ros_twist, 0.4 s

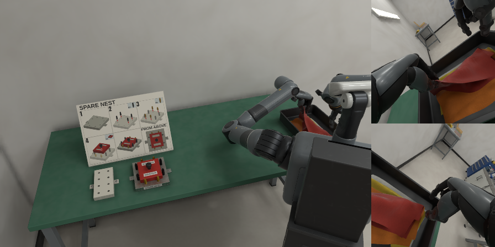R 512 -24 929, -3 7 -100, 61 -79 -7, 19, tips 17 21 124, 26 71 125, 6 44 75, -13 41 67. L 619 129 915, 10 -15 -98, -61 77 -18, 0, tips 15 -38 124, 24 -50 125, 6 -45 64, -14 -42 56. Base. Camera -802 129 1778, 73 36 -58, 41 -91 -6

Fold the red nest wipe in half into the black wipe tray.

right_twist: {linear: {x: 0.000, y: 0.000, z: 0.000}, angular: {x: 0.00, y: 0.00, z: 0.00}}
right_gripper: {position: 0.020}
right_thumb: {thumb_x: 0.000, thumb_y: 0.000, thumb_z: 0.000}
right_index: {index_x: 0.000, index_y: 0.000, index_z: 0.000}
right_middle: {middle_x: 0.000, middle_y: 0.000, middle_z: 0.000}
right_ring: {ring_x: 0.000, ring_y: 0.000, ring_z: 0.000}
left_twist: {linear: {x: -0.008, y: 0.020, z: -0.031}, angular: {x: -0.08, y: -0.07, z: 0.00}}
left_gripper: {position: 0.000}
left_thumb: {thumb_x: 0.000, thumb_y: 0.000, thumb_z: 0.000}
left_index: {index_x: 0.000, index_y: 0.000, index_z: 0.000}
left_middle: {middle_x: 0.000, middle_y: 0.000, middle_z: 0.000}
left_ring: {ring_x: 0.000, ring_y: 0.000, ring_z: 0.000}
cmd_vel: {linear: {x: 0.000, y: 0.000}, angular: {z: 0.000}}
